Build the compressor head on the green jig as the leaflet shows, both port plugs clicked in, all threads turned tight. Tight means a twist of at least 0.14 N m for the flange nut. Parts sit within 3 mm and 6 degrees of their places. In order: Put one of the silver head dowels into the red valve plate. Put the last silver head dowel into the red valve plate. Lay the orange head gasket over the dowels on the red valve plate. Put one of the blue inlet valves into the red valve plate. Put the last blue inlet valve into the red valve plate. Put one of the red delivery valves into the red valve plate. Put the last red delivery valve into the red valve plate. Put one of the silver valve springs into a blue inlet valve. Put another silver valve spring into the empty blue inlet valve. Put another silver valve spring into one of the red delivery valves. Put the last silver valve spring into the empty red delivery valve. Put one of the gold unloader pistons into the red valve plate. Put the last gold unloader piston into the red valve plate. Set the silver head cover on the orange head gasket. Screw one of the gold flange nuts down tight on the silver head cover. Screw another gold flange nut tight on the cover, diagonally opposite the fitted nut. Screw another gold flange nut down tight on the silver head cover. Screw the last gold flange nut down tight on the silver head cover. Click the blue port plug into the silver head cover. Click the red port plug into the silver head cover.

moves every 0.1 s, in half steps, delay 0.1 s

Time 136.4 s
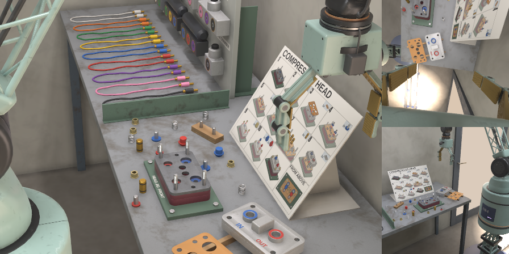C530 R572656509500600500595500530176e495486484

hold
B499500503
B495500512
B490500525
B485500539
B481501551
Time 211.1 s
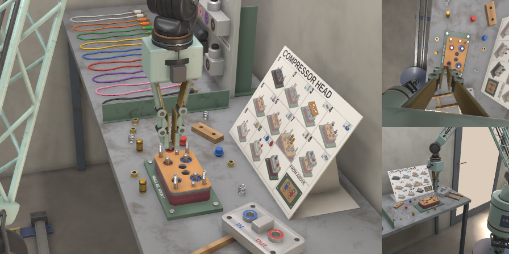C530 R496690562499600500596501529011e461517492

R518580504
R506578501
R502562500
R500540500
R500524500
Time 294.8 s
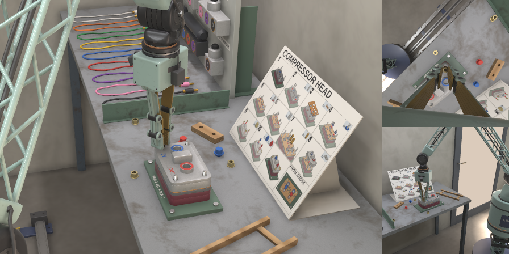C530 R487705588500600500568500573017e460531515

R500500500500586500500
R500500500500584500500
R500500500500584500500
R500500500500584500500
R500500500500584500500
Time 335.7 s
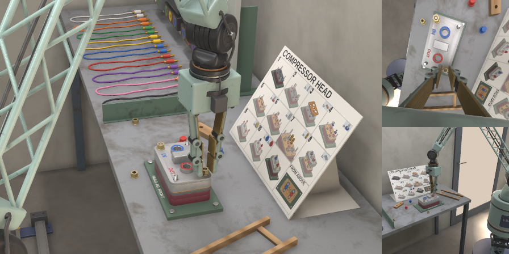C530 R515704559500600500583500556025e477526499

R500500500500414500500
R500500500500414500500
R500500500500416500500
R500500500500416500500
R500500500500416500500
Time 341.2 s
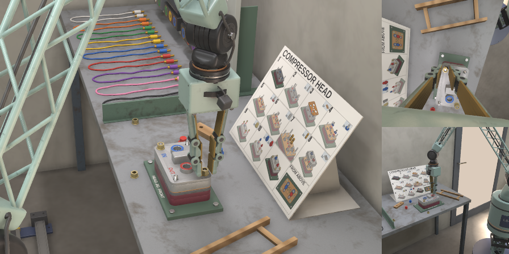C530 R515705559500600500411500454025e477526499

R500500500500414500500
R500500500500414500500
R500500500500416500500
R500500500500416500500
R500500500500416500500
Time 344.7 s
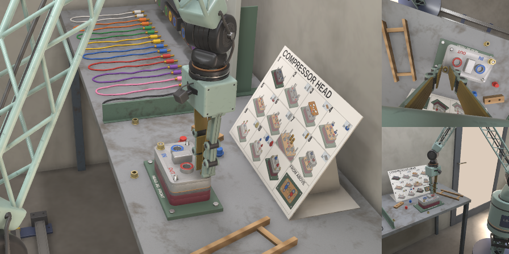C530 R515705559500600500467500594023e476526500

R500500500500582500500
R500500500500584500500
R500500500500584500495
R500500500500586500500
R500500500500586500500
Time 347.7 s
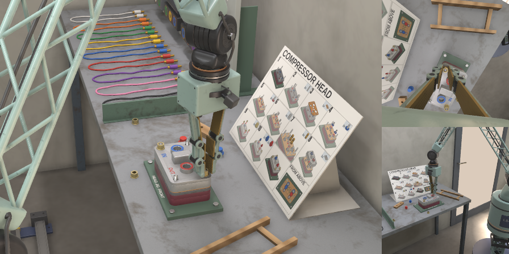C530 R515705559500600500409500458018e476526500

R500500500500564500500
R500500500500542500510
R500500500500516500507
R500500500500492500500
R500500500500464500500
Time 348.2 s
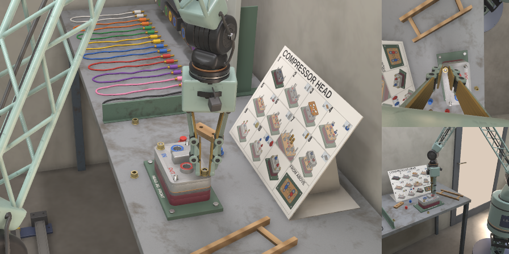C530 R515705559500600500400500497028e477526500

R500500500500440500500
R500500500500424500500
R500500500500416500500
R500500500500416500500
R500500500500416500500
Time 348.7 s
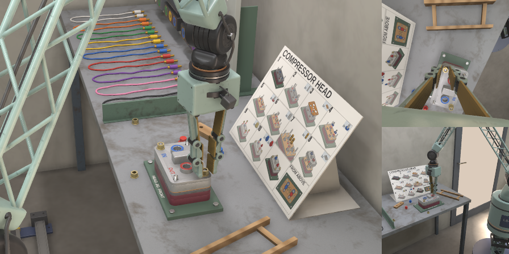C530 R515705559500600500419500441025e477526500

R500500500500416500500
R500500500500416500500
R500500500500416500500
R500500500500414500500
R500500500500416500500
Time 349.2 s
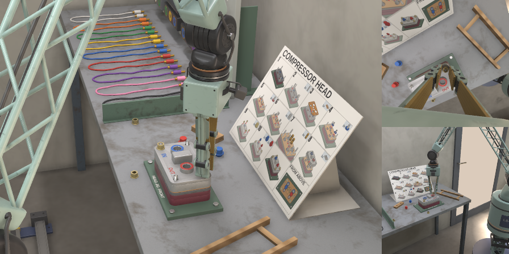C530 R515705559500600500483500402025e476526500

R500500500500416500500
R500500500500416500500
R500500500500416500500
R500500500500416500500
R500500500500416500500
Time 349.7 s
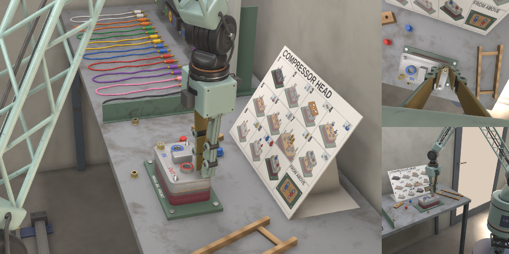C530 R515705559500600500556500417025e477526500

R500500500500416500500
R500500500500416500500
R500500500500416500500
R500500500500414500500
R500500500500416500500
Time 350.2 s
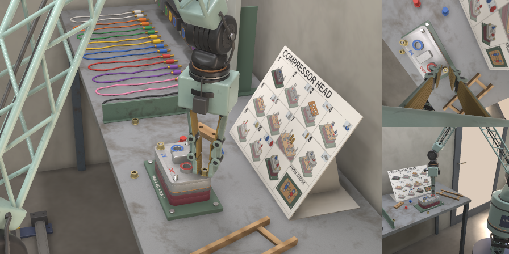C530 R515705559500600500598500479025e477526499

R500500500500416500500
R500500500500416500500
R500500500500416500500
R500500500500416500500
R500500500500416500500
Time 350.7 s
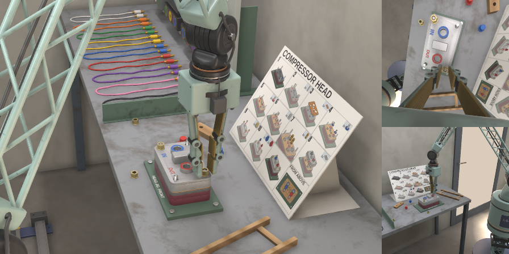C530 R515705559500600500585500553025e477526500

R500500500500418500500
R500500500500444500500
R500500500500474500500
hold
hold
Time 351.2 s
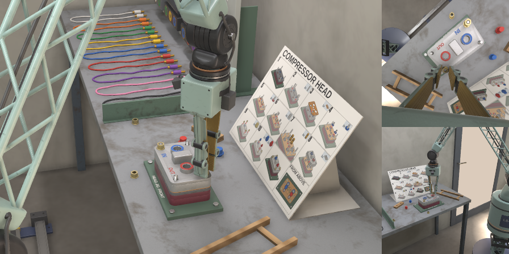C530 R515705559500600500549500587025e477526500

R500500500500508500489
R500500500500518500500
R500500500500538500500
R500500500500560500500
R500500500500576498500
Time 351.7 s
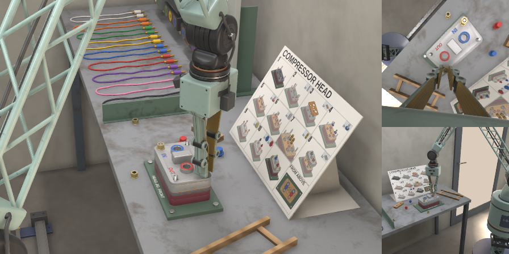C530 R515705559500600500565500576019e477526500

R500500500500582500500
R500500500500584500494
R500500500500586500500
R500500500500586500500
R500500500500586500500
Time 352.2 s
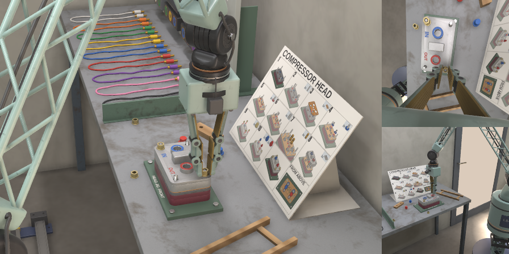C530 R515705559500600500599500511018e477526500

R500500500500584500500
R500500500500586500500
R500500500500586500500
R500500500500586500500
R500500500500584500500
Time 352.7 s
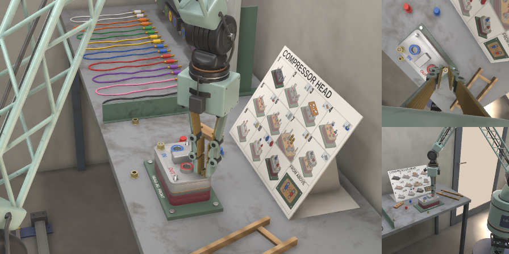C530 R515705559500600500578500438018e477526500

R500500500500584500500
R500500500500584500500
R500500500500586500500
R500500500500586500500
R500500500500586500500
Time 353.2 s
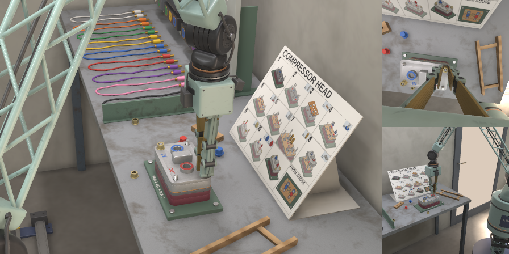C530 R515705559500600500513500401018e477526500

R500500500500586500500
R500500500500584500500
R500500500500584500500
R500500500500586500500
R500500500500586500500
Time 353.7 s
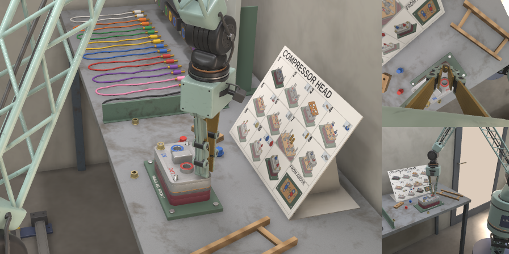C530 R515705559500600500440500420018e477526500

R500500500500584500500
R500500500500584500500
R500500500500586500500
R500500500500586500500
R500500500500584500500
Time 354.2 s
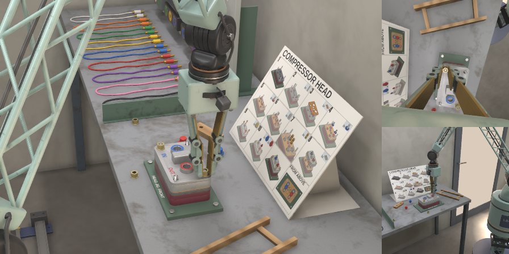C530 R515705559500600500401500486018e476526500

R500500500500570500500
R500500500500550500510
R500500500500524500507
R500500500500500500500
R500500500500472500500
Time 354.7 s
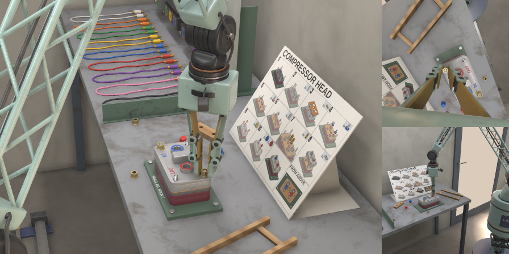C530 R515705559500600500405500531028e477526500

R500500500500446500500
R500500500500428500500
R500500500500418502500
R500500500500414502500
R500500500500414500500
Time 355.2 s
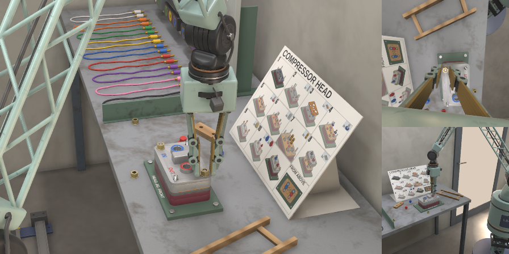C530 R515705559500600500403500475025e477526500

R500500500500416500500
R500500500500416500500
R500502500500416500500
R500500500500414500500
R500500500500414500500
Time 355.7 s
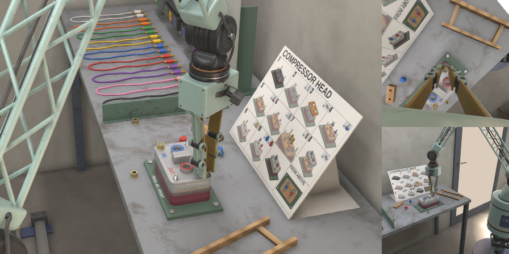C530 R515705559500600500448500415025e477526500

R500500500500416500500
R500500500500416500500
R500500500500416500500
R500500500500414500500
R500500500500414500500
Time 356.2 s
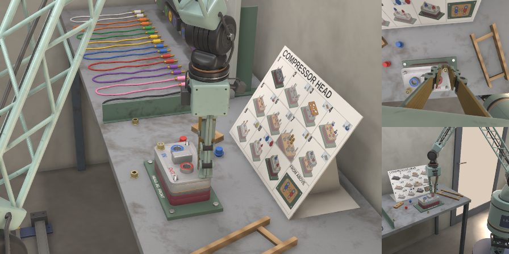C530 R515705559500600500523500403025e477526500

R500500500500416500500
R500500500500416502500
R500500500500416500500
R500500500500414500500
R498500500500414500500
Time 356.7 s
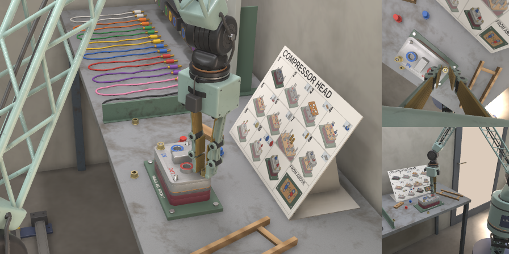C530 R515705559500600500584500446025e477526500

R500500500500416500500
R500500500500416500500
R500500500500416500500
R502500500500416500500
R500500500500414500500
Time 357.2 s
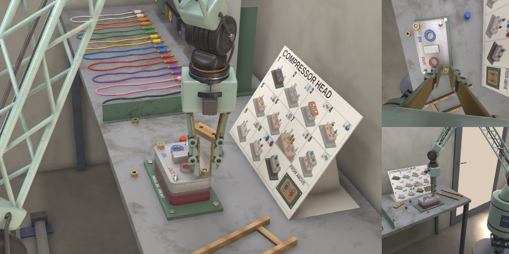C530 R515705559500600500598500520025e477526500

R500500500500414500500
R500500500500416500500
R500500500500416500500
R500500500500416500500
R500500500500414500500
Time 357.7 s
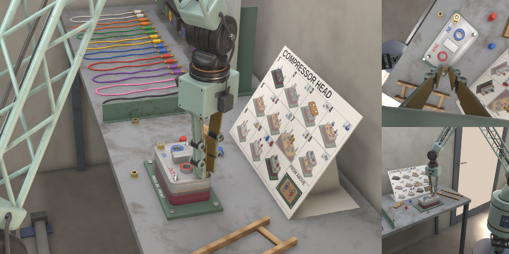C530 R515705559500600500556500583025e477526500

R500500500500414500500
R500500500500414500500
R500500500500430500500
R500500500500452500485
R500500500500478500500
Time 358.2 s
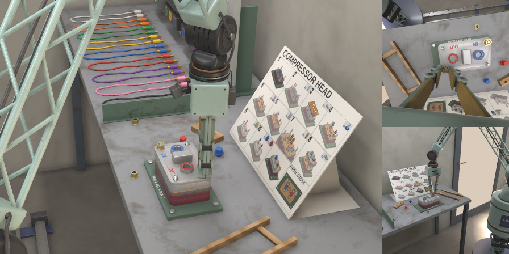C530 R515705559500600500488500599025e477526500

R500500500500500500500
R500500500500528500500
R500500500500554500500
R500500500500572500500
R500500500500580500500
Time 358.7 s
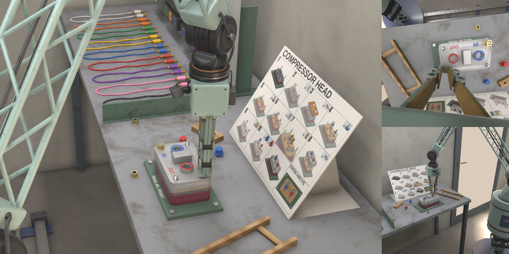C530 R515705559500600500508500600018e477526500

R500500500500582500500
R500500500500582500500
R500500500500584500500
R500500500500584500500
R500500500500582500500
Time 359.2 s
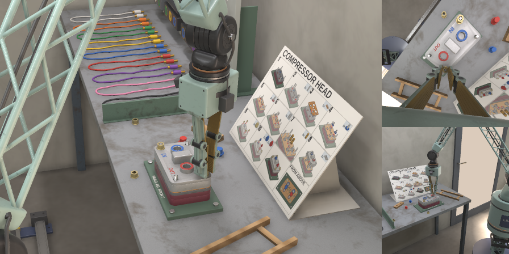C530 R515705559500600500574500567018e477526500

R500500500500582500500
R500500500500584500500
R500500500500584500500
R500500500500584500500
R500500500500582500500
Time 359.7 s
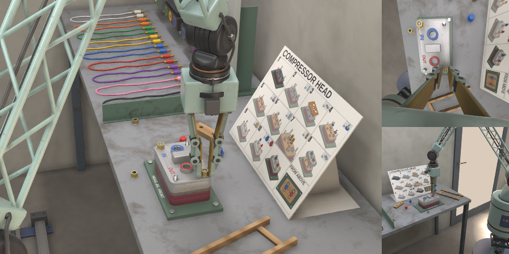C530 R515705559500600500600500498018e477526500

R500500500500582500500
R500500500500582500500
R500500500500582500500
R500500500500582500500
R500500500500584500500
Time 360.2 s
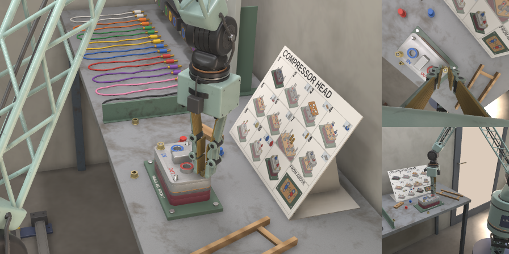C530 R515705559500600500572500430018e477526500

R500500500500584500500
R500500500498582500500
R500500500498582500500
R500500500500584500500
R500500500500584500500
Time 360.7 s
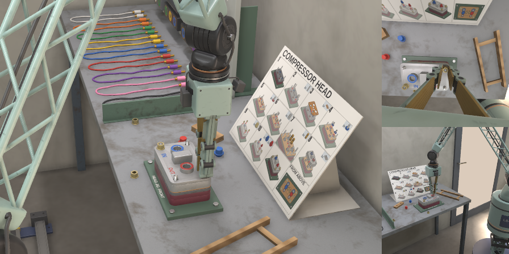C530 R515705559500600500504500400018e477526500

R500500500500582500500
R500500500500582500500
R500500500500584500500
R500500500500566500500
R500500500500532500500
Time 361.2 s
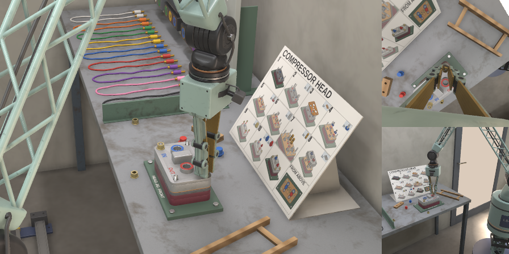C530 R515706559500600500435500424018e477526500

R500500500500508500500
hold
hold
R500500500500534500500
R500500500500568500500
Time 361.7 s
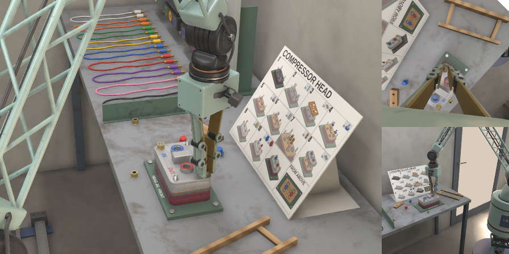C530 R515706559500600500424500435018e477526500

R500500500500584500500
R500500500500586500500
R500500500500586500500
R500500500500584500500
R500500500500584500500
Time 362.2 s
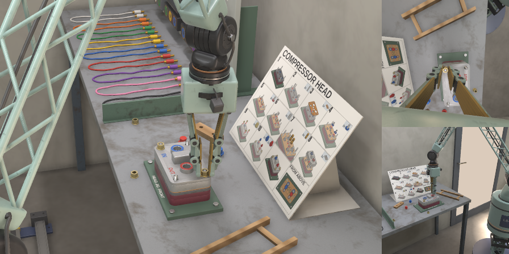C530 R515706559500600500400500507018e477526500

R500500500500566500500
R500500500500534500500
hold
hold
R500500500500496500510
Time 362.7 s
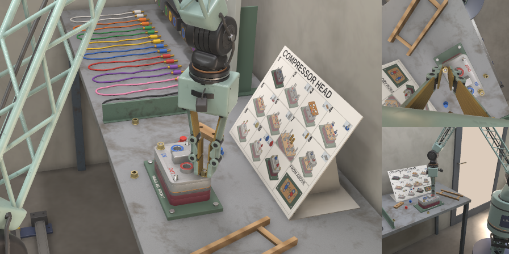C530 R515706559500600500407500536018e477526500

R500500500500486500506
R500500500500462500500
R500500500500440500500
R500500500500424500500
R500500500500418500500
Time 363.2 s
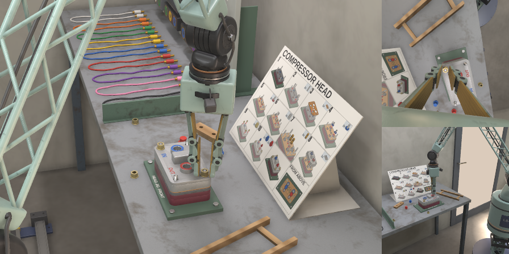C530 R515706559500600500400500497025e477526500

R500500500500416500500
R500500500500416500500
R500500500500414500500
R500500500500414500500
R500500500500416500500
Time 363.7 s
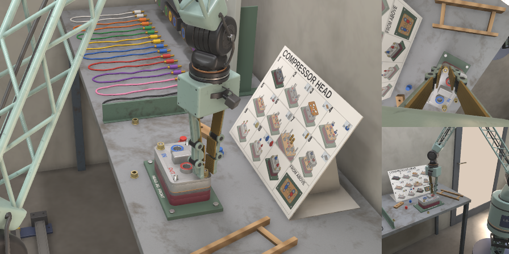C530 R515706559500600500430500428025e477526500

R500500500500416500500
R500500500500414500500
R500500500500414500500
R500500500500422500500
R500500500500442500500
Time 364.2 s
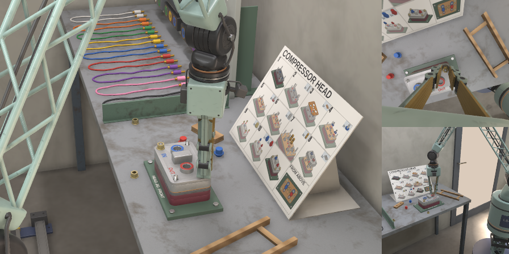C530 R515706559500600500499500400025e477526500

R500500500500466500486
R500500500500492500500
R500500500500518500500
R500500500500544500500
R500500500500558500500
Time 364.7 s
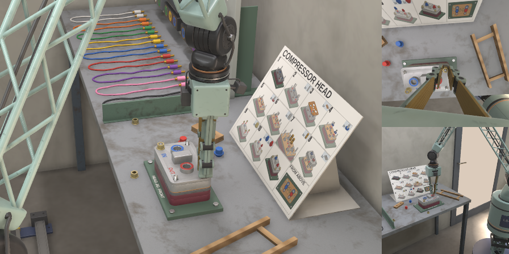C530 R515706559500600500499500400019e477526500

R500500500500552500500
R500500500500536500500
R500500500500518500500
hold
hold
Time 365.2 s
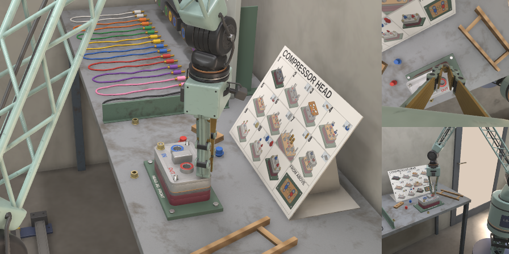C530 R515706559500600500471500404017e477526500

R500500500500532500500
R500500500500566500500
R500500500500558500492
R500500500500526500500
R500500500500508500500
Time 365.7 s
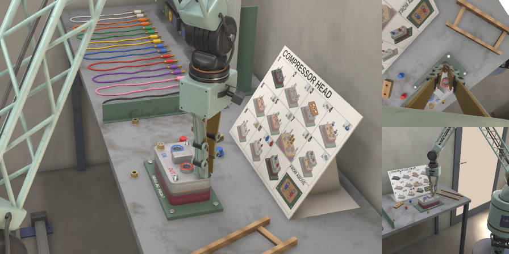C530 R515706559500600500442500419017e477526500

hold
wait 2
R500500500500536500500
R500500500500570500500
R500500500500562500500
R500500500500530500491
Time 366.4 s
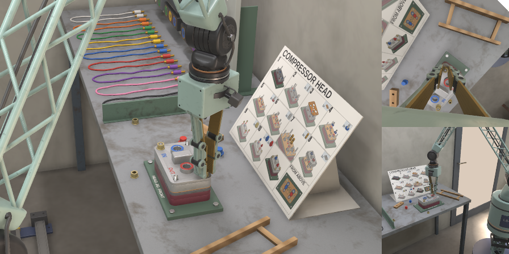C530 R515706559500600500421500439019e477526500

hold
hold
hold
hold
R500500500500500500510
R500500500500500500507
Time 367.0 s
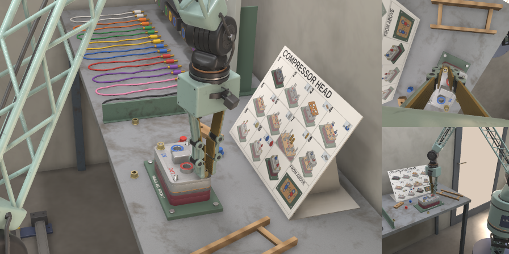C530 R515706559500600500417500444021e477526500

hold
hold
R500496500
R500482500
R496468503500496500511
